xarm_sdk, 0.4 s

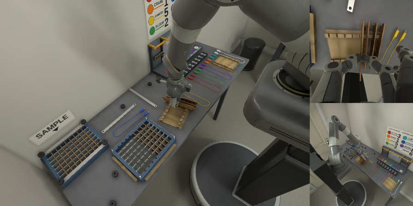R 454 76 888, 2 -15 -99, 16 -98 15, 0, tips 0 -11 175, 30 98 175, 0 9 177, -30 105 172. Base. Camera 165 565 1556, 43 -47 -77, -79 -61 -7
arm.set_servo_cartesian([453.7, 76.0, 888.2, 171.2, 0.2, 9.3])
arm.set_gripper_position(0)
arm.move_thumb(0.0, -11.0, 175.1)
arm.move_index(30.3, 97.9, 175.0)
arm.move_middle(0.0, 9.4, 177.1)
arm.move_ring(-30.3, 105.4, 171.6)
base.move(0.0, 0.0, 0.0)

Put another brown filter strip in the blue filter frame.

arm.set_servo_cartesian([455.3, 116.2, 908.3, 171.3, 0.1, 7.4])
arm.set_gripper_position(3)
arm.move_thumb(0.0, 0.4, 169.9)
arm.move_index(30.3, 94.1, 175.9)
arm.move_middle(0.0, -10.9, 167.2)
arm.move_ring(-30.3, 100.7, 174.0)
